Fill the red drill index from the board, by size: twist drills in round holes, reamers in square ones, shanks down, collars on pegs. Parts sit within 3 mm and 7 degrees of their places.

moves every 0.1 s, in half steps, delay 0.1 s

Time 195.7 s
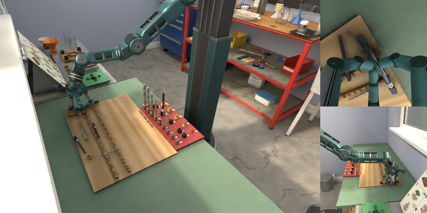C536 R403658459501600500547500588009t500491637i516509636m491505637e470591503

hold
hold
R496496502
R496484502e502486501
R496466502500500503500e502470501
R496446502e502456501
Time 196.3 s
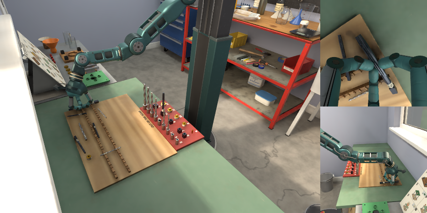C536 R403658459501600500547499588008t500492637i516509636m492505637e470591503

R503442503t500510491i482490487m515492485e502454501
R503446500t500507494i485492491m511493489e500454500
R500450497e498454499
R498456499e498454499
R498462499e497454500
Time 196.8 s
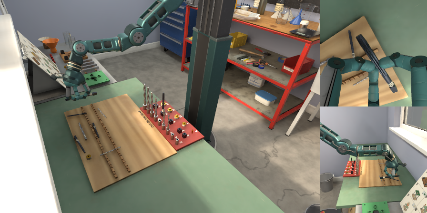C536 R403644459500600500547500588006t500493636i517510636m494504637e470579504

R500476500t500509492i484491489m513492487e496460499
Rt500511490i481489486m515491484
R502498501i480489485m516491483
hold
hold
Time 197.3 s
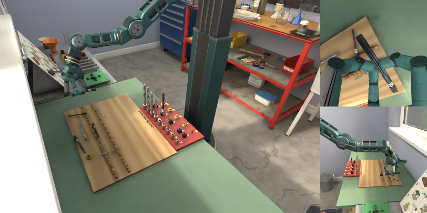C536 R403638459499600500547500588006t500493636i517510636m494504636e470571503

R500498500
R500492500505494504500
R498476499513482513500
R495470496524466527500
R494474495537450540500
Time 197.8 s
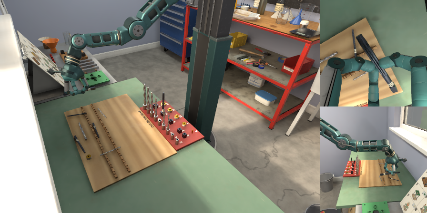C536 R402636459495600504541498591006t500493636i517510636m494504636e471572503

R496480492548440549500
R497474485553434555500
R499468476554430557500
R504460467557428556500
R513454459559430555500
